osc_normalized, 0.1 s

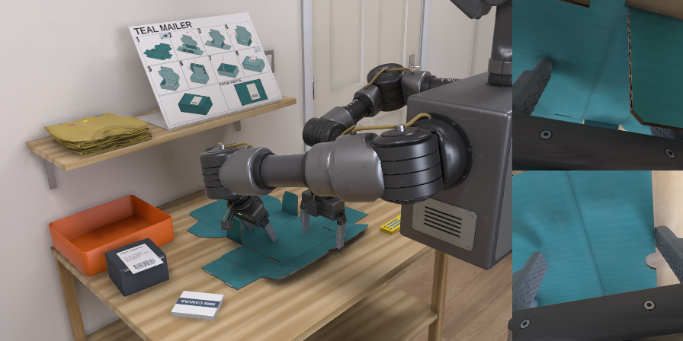R 475 22 36, 3 0 -100, -100 -5 -3, 110. L 634 106 18, 3 -46 -89, 100 5 0, 89. Camera -368 898 714, 73 -57 -37, -63 -77 -6

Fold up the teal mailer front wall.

[-0.038, -0.003, -0.055, -0.005, 0.014, 0.008, -1.00, 0.014, 0.002, 0.035, -0.008, -0.002, 0.008, -0.63]
